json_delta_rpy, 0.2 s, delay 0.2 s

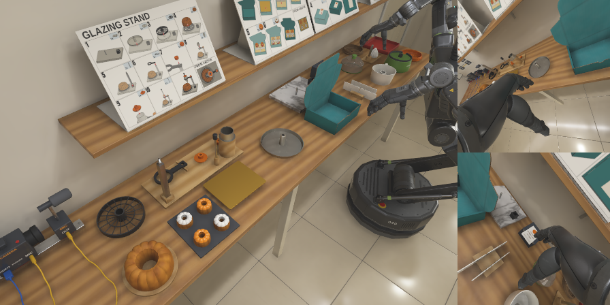R 397 -176 263, 0 0 -100, 100 0 0, 96, tips 15 -12 123, 21 106 124, 4 106 125, -13 107 122, -28 104 102. L 331 480 284, 0 0 -100, -100 0 0, 96, tips 15 12 123, 21 -106 124, 4 -106 125, -13 -107 122, -28 -104 102. Base. Camera 556 1589 987, 26 -67 -69, -93 -36 0

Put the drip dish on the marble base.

{"right": {"position": {"x": -0.6, "y": 0.4, "z": 0.3}}, "left": {"position": {"x": -0.6, "y": 0.4, "z": 0.0}}, "base": {"forward": -4.8, "left": 53.9, "turn_left": -5.4}}
